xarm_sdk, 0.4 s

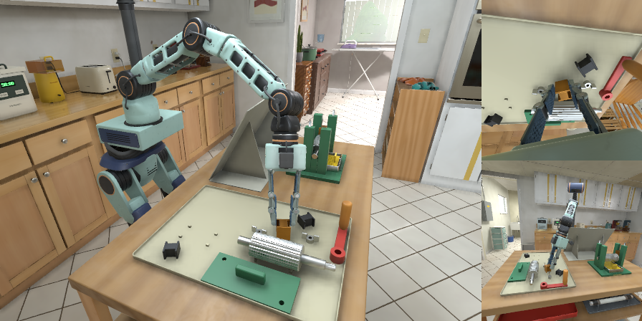R 681 -253 49, 11 -33 -94, 94 34 -1, 33. Base. Camera 824 -807 487, -38 81 -44, 91 41 -3
arm.set_servo_cartesian([680.7, -252.9, 49.2, -179.2, 20.2, 110.2])
arm.set_gripper_position(205)
base.move(0.0, 0.0, 0.0)

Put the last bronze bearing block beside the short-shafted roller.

arm.set_servo_cartesian([681.0, -252.1, 47.6, -179.2, 20.1, 110.2])
arm.set_gripper_position(298)
base.move(-0.1, -0.2, 0.0)
